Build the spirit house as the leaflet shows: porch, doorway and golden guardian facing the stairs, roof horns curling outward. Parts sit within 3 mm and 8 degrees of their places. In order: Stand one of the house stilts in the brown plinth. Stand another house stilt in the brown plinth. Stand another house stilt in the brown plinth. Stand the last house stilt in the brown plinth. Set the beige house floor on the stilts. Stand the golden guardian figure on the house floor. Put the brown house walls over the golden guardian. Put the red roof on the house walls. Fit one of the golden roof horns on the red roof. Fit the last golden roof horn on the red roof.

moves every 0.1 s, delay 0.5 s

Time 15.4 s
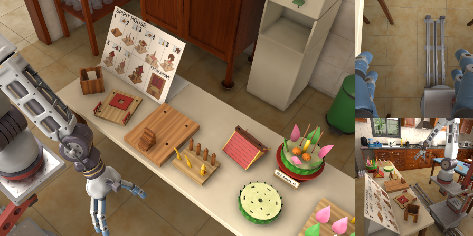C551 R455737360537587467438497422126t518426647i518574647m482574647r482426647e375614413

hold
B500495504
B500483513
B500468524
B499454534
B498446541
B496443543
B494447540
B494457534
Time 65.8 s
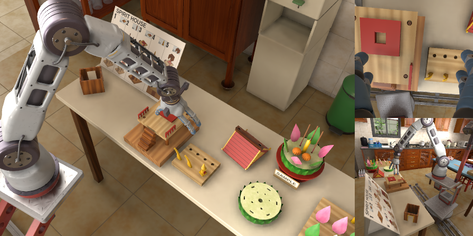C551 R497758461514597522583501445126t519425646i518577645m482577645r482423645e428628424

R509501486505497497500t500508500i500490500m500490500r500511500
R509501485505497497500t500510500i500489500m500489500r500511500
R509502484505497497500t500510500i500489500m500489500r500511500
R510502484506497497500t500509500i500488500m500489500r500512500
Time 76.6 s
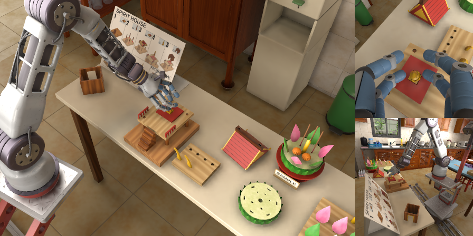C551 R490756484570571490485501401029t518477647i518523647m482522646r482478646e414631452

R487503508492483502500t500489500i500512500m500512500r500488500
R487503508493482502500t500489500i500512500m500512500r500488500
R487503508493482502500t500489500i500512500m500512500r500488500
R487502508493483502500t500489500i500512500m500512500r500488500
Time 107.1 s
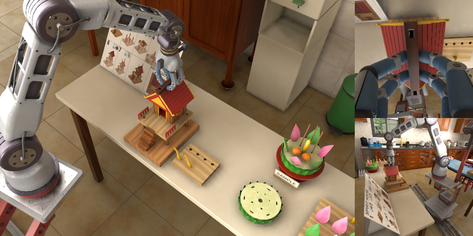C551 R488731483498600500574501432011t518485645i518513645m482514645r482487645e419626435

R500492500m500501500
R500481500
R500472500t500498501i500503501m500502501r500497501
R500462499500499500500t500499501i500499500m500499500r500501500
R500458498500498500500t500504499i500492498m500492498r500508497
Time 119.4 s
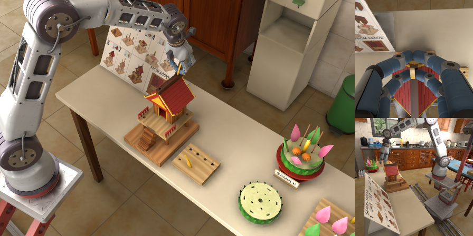C551 R501725497514597521576503435000t519492646i518506646m482508647r482490647e419626435

R500480500
R500477498501500501500
R500478496503501502500t500499500i500502500m500501500r500498500
R501487492506504503500t500498500m500502500
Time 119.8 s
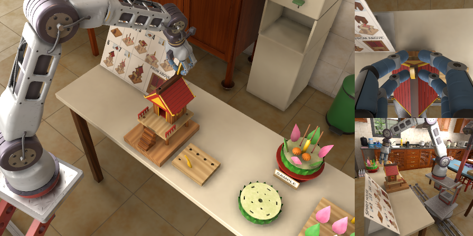C551 R501723497514597521576503435016t518484647i518516647m482516647r482484647e419626435

R502497487510506503500
R503509482513508503500
R503516479514510503500
R503520479513512503500
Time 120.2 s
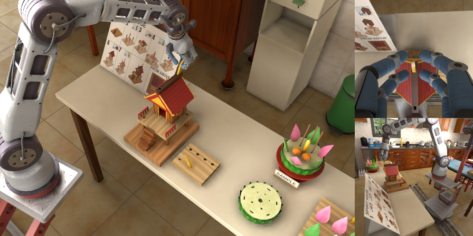C551 R501714497513596523576505435017t518484647i518516647m482516647r482484647e417624433

R503520479513513503500
R503520478512514501500
R503520478510516500500
R502521478509517500500
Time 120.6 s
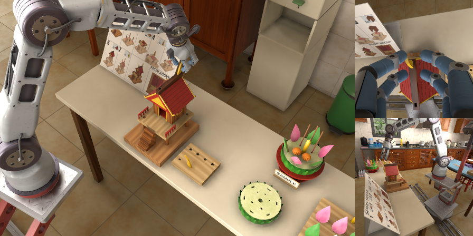C551 R502717490512592538567520429020t518482647i518518647m482518647r482482647e416622426

R502522478507517500500
R503522477505518499500
R503523477503518499500
R503523476501519499500
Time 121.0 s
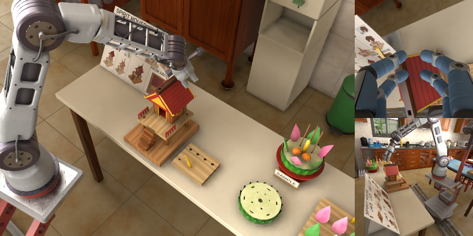C551 R503725482520584550550535421020t518482647i518518647m482518647r482482647e416621421

R502524476499519499500
R502524475496519500500
R503524475495518501500
R503524476494518502500
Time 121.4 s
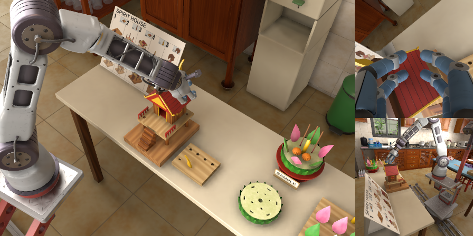C551 R504733473532580551532542415020t518482647i518518647m482518647r482482647e416621419

R502524477493517503500
R503523478492517503500
R504523478492517503500
R504523478492517503500
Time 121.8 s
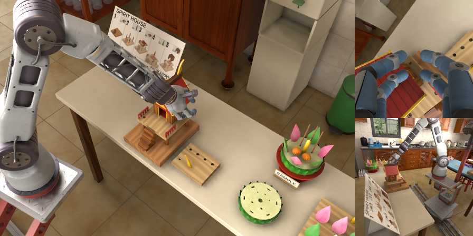C551 R506745461546581536504538408020t518482647i518518647m482518647r482482647e418622419

R504522477492516503500
R504522477492516503500
R504522478491517504500
R504522479492516505500
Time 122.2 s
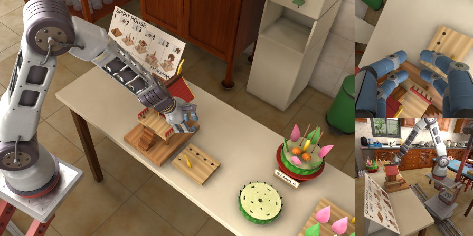C551 R507754451549586517482529406020t518482647i518518647m482518647r482482647e421624421

R504522480493515506500
R503521483494514506500
R501519487495511505500
R500514492497507503500
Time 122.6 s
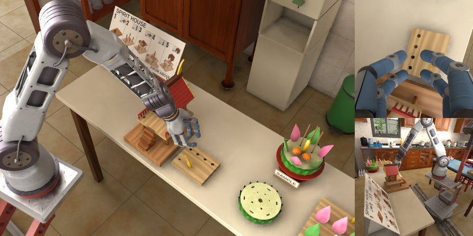C551 R509765439545589492455515412020t518482647i518518647m482518647r482482647e431630426

R501510496499503502500
hold
hold
R500500500
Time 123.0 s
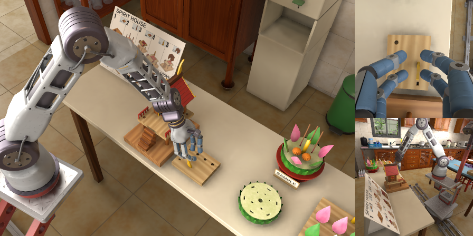C551 R510774432534591476438503422020t518482647i518518647m482518647r482482647e440637429

hold
R500501500
R500503501
R500506501
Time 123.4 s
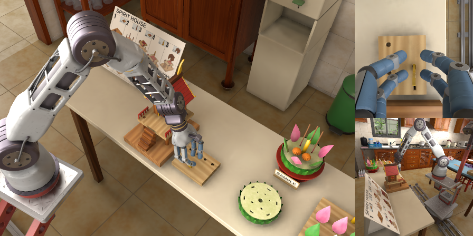C551 R510776430532591474436501424020t518482647i518518647m482518647r482482647e442639429

R500511501
R500517500499500500500t500502500i500498500m500498500r500502500
R500520501499500499500t500505500i500495500m500495500r500505500
R500520501t500505500i500495500m500495500r500505500
R500515501t500505500i500495500m500495500r500505500
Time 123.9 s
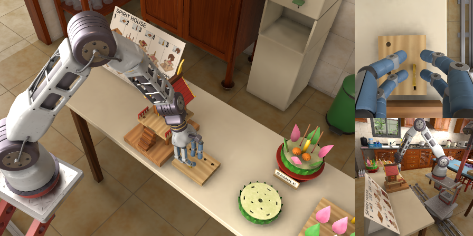C551 R510778431532591474436501423020t518482647i518518647m482518647r482482647e443640429

R500510500499501500500t500505500i500495500m500494500r500505500
R500505500t500505500i500495500m500494500r500505500
R500502500500500500500t500505500i500495500m500494500r500506500
Rt500505500i500494500m500499500r500506500
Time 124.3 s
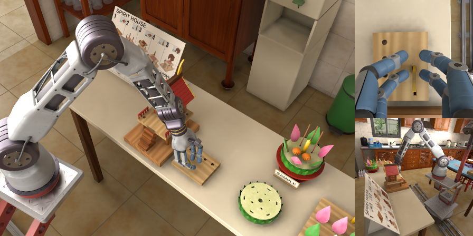C551 R510785431533591473436501423013t518486647i518514647m482515647r482485647e447645432

Rt500501499i500498499m500497498r500503498
Rt500503498i500494497m500491496r500507496
Rt500506496i500490494m500486494r500512494
Rt500508496i500488494m500484493r500514493
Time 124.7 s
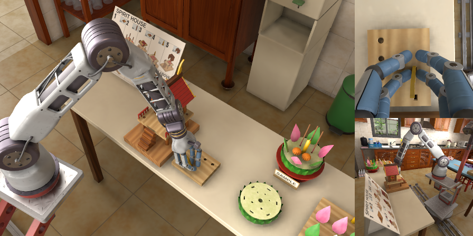C551 R510788431532590472435500424003t519491647i518510647m482510647r482490647e449647433

Rt500502500i500497499m500493498r500506498
R500497500t500501500i500498499m500494498r500505498
R500493500
R499486500500499500500t500502499
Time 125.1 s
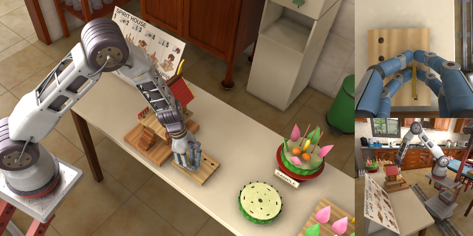C551 R510788431533591473435500424000t519493646i518506646m482509647r482491647e449647432

R499479502500498499500
R497471504501495497500
R495465507503492495500
R493460510504488494500
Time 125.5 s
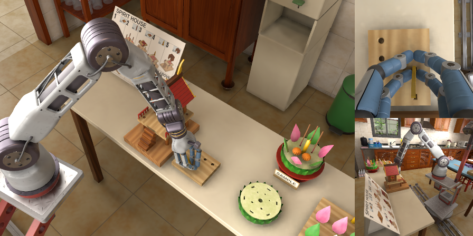C551 R510787431533591473435500424000t519493646i518507646m482509647r482491647e448646432

R491458513504486493500
R489458514505484492500
R488458515506483492500
R488459516506483494500
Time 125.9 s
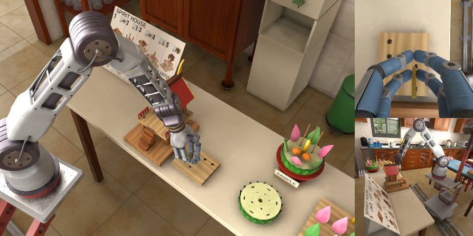C551 R509775433538590477441505419000t519494646i518507646m482509647r482491647e439637429

R488460516505483495500
R488462516504483495500
R487463516503482496500
R487465517503482496500
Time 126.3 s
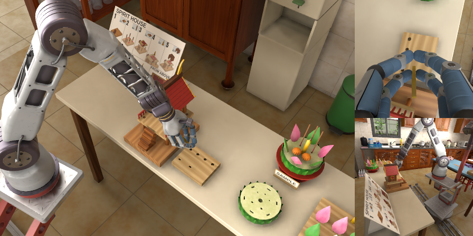C551 R506759438550586491459515410000t519494646i518507646m482509647r482491647e427628425

R488468517502482496500
R489471518502482496500
R489473518501481496500
R489475518500481496500
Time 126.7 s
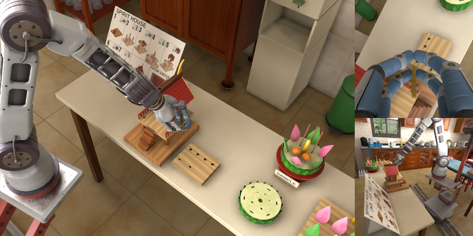C551 R500742446556582511484524404000t519494646i518507646m482509647r482491647e410619418

R489478518499481497500
R489481519498482498500
R489484519496482500500
R489487518494482501500
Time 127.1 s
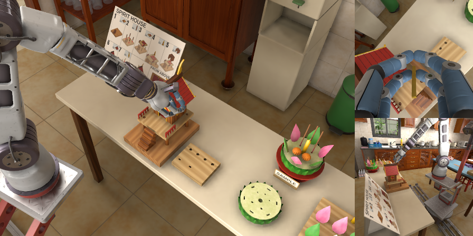C551 R495727455556577531516526405000t519494646i518507646m482509647r482491647e394614412

R490490516493483501500
R491492516491484501500
R491494516490484502500
R491497515489485502500
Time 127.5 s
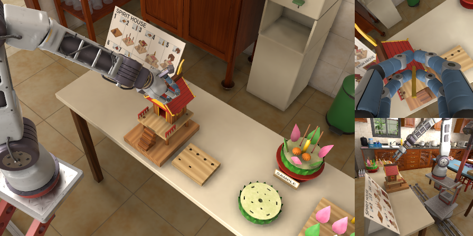C551 R490719462549576541539523411000t519494646i518507646m482509647r482491647e389613411

R492499514488486501500
R494502512489489500500
R495506509491492500500
R496507506495495500500
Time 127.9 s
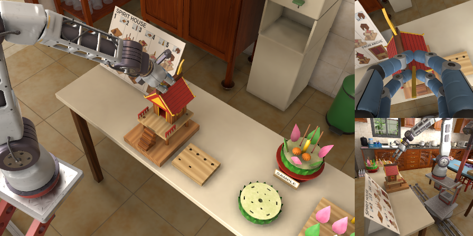C551 R485715470536583542562513423000t519494646i518507646m482509647r482491647e388613412

R499506503498497500500
R500504501
hold
hold
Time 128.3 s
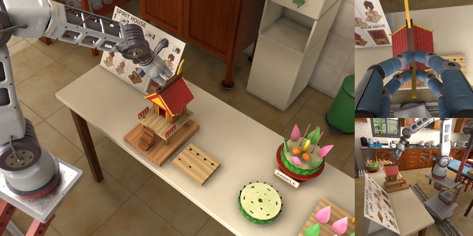C551 R482716475529589535573502432000t519494646i518507646m482509647r482491647e390613414

hold
hold
R500501500499500501500
R500503500
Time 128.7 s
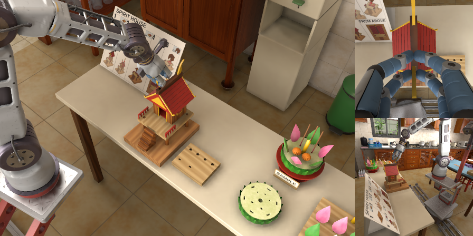C551 R481718476528590533576500435000t519494646i518507646m482509647r482491647e392614415

R501505499500500501500
R501505499500501501500
R501506500
R500506500
R500506500
R500506500
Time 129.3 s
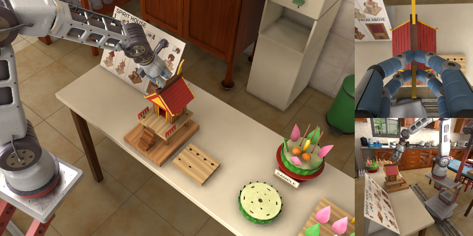C551 R481719476527591532576500435000t519494646i518507646m482509647r482491647e393614416

R500506500
R500505500
R500504500
hold
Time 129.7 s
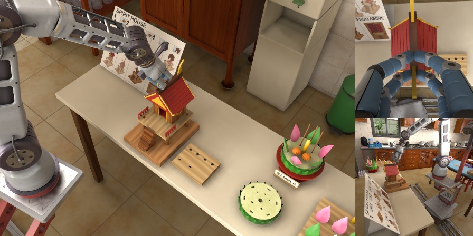C551 R482722475526591532575501434000t519494646i518507646m482509647r482491647e395614417

hold
hold
hold
hold
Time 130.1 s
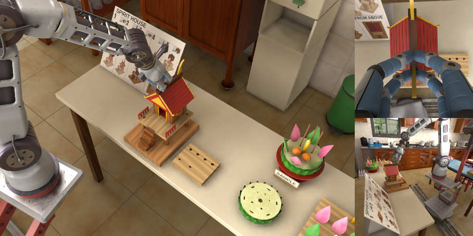C551 R482724475526591532576501434000t519494646i518507646m482509647r482491647e395614417

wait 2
R500501500
hold
Rt500499499i500500499m500497498r500503498
Rt500494500i500505500m500503499r500497499
Rt500491501i500509501m500507500r500494500
R500500500m500507500r500493500
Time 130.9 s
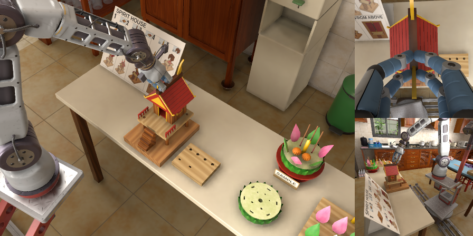C551 R482724475526591532576501434000t519494646i518507646m482509647r482491647e396614417

R500497500r500495501
R500492500m500502500
R500485500
R499479500
